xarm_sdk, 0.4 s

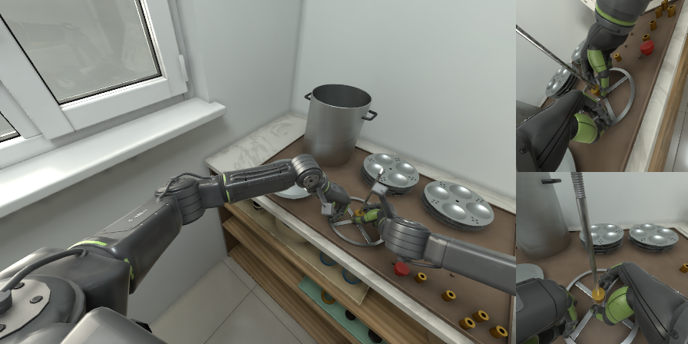R 574 -94 905, 32 53 -79, 82 -57 -5, 37, tips 15 22 124, 23 73 126, 7 74 125, -9 40 60, -21 40 54. L 548 -14 889, 1 0 -100, -56 83 -1, 0, tips 14 -44 122, 25 -46 122, 6 -53 124, -10 -43 56, -22 -42 51. Base. Camera 100 32 1438, 67 29 -68, 40 -92 0
right.set_servo_cartesian([573.8, -94.1, 904.9, -176.5, -37.9, 53.0])
right.set_gripper_position(325)
right.move_thumb(14.9, 21.5, 124.2)
right.move_index(23.1, 72.7, 125.8)
right.move_middle(7.1, 73.8, 125.4)
right.move_ring(-9.5, 40.4, 60.0)
right.move_little(-21.4, 39.9, 54.4)
left.set_servo_cartesian([547.5, -14.1, 888.8, -179.5, 0.5, -145.6])
left.set_gripper_position(0)
left.move_thumb(13.7, -43.9, 122.2)
left.move_index(25.5, -46.5, 122.4)
left.move_middle(5.7, -52.5, 124.3)
left.move_ring(-10.1, -43.3, 55.8)
left.move_little(-22.1, -41.8, 50.6)
base.move(0.0, 0.0, 0.0)

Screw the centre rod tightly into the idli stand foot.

right.set_servo_cartesian([574.4, -94.1, 904.7, -176.5, -37.9, 56.5])
right.set_gripper_position(324)
right.move_thumb(15.1, 21.6, 124.2)
right.move_index(23.4, 73.4, 125.1)
right.move_middle(6.1, 72.8, 125.4)
right.move_ring(-9.4, 40.0, 63.1)
right.move_little(-21.6, 39.7, 57.6)
left.set_servo_cartesian([547.2, -13.2, 885.6, -179.8, 0.5, -145.5])
left.move_thumb(20.1, -73.2, 105.0)
left.move_index(19.9, -37.1, 117.1)
left.move_middle(4.3, -36.9, 114.7)
left.move_ring(-10.3, -43.5, 55.7)
left.move_little(-21.7, -41.8, 50.5)
base.move(-0.1, 0.0, 0.0)
